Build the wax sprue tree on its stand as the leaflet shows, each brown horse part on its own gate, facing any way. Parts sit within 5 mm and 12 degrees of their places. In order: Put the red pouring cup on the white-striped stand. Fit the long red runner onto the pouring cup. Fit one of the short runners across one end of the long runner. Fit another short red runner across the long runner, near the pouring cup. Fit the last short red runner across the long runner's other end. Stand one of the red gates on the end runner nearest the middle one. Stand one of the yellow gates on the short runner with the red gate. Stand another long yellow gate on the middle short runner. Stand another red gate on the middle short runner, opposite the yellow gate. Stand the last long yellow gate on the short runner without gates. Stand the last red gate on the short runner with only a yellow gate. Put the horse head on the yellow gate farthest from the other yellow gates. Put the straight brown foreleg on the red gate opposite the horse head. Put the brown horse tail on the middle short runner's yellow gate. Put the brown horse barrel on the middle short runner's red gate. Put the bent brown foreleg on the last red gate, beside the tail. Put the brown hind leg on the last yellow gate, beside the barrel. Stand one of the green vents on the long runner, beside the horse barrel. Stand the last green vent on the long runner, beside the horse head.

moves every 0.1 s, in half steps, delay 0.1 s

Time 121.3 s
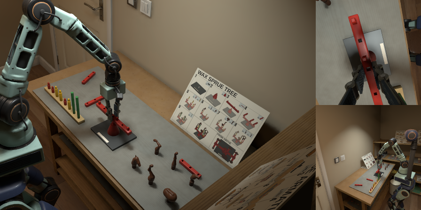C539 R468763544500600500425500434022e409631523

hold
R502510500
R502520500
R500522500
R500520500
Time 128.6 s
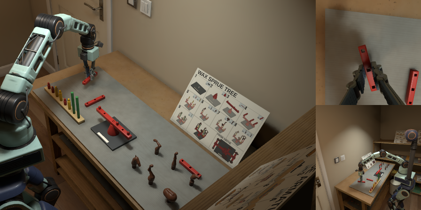C539 R428775633500600501588500453018e405661559

R532474400498514500500
R534472400498516500500
R534474402496516500500
R534474402496516502500
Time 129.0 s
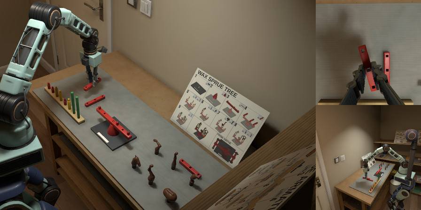C539 R435769611500600501582500442018e406646546

R534474400498516502500
R534472400498516500500
R532472400498516500500
R532474402498514500500
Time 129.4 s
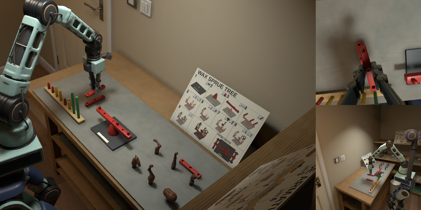C539 R442763589500600501574501433018e407635532

R532476406498514500500
R531476414498512500500
R526480425498508500500
R518490444498506500500
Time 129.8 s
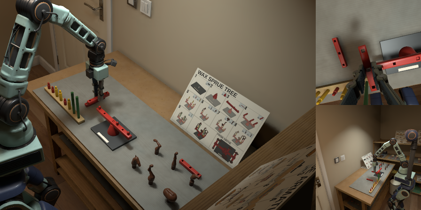C539 R449758568500600501567501426018e406628520

R512500463498504500500
R506502483498502500500
hold
hold
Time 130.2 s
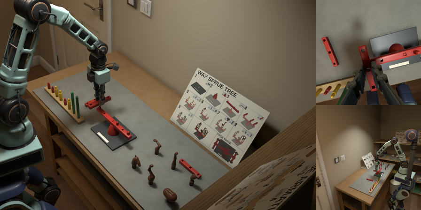C539 R450758565500600500566500425018e406627518

R500500500
R500502500
R498508498
R496516498
R498518498
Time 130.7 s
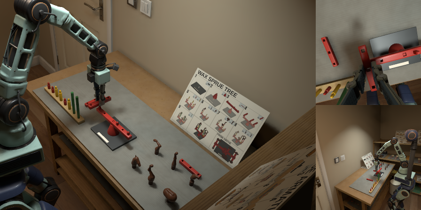C539 R450760564500600500566500425018e407628519

R500516500
R500516500e501506514
R500516500
R500516502
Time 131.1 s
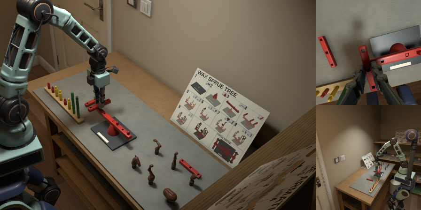C539 R450763564500600500566500425018e408629521

R500516500
R500512500
hold
hold
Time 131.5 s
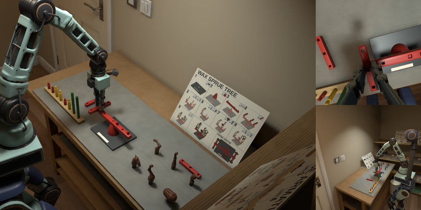C539 R450766564500600500566500425018e409630522

R500500500500500500512
hold
hold
hold
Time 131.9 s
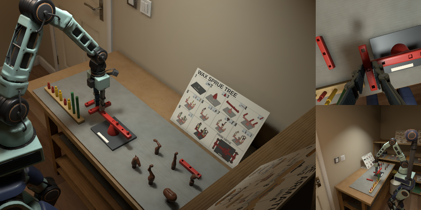C539 R450766564500600500566500425030e409630523

hold
hold
R500482500
R498462502
R494450515500502500500
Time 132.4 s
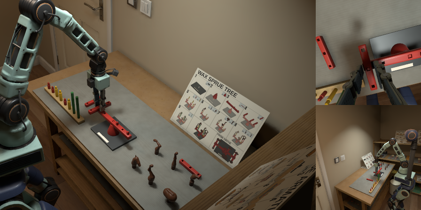C539 R450762565500600500566500425030e407629520

R487456534500502500503
R478484559500504500500
R470514578500506500504
R465534586500506500500
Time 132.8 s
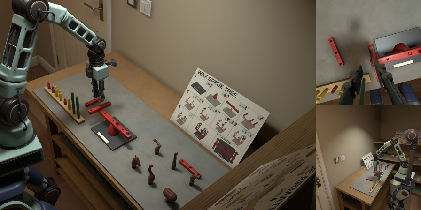C539 R445758576500600500564500423036e405630524

R465536584500506500500
R466536580500506500500
R468538578502504500500
R475544565502504500500
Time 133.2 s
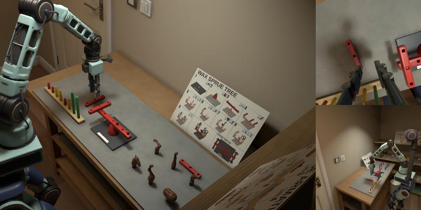C539 R439765592500600499561499421036e404638538

R483548544502504500503
R491544525
R495532511
R498518502
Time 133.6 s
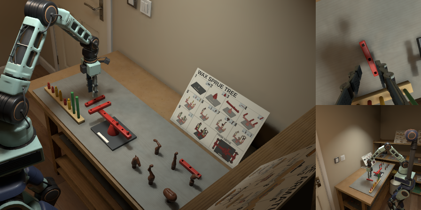C539 R435775601500600499559499419039e405645545

hold
hold
hold
R510512497500484500500
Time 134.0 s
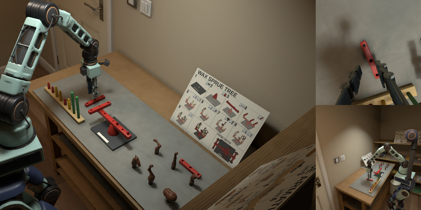C539 R435776601500600500559500419039e405645545

R520526496500472500500
R518536496500480500500
R506534499
R502528500
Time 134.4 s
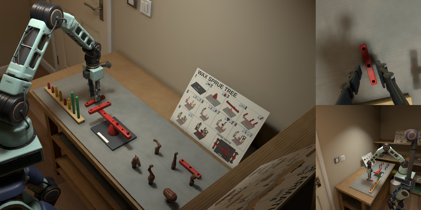C539 R438783600500600500570500428039e410649547

R500520500
R500510500
hold
hold
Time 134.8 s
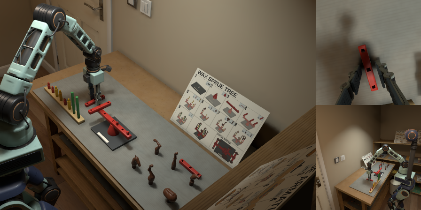C539 R438786600500600500570500428039e410650549

R500500500500500500461
hold
hold
hold
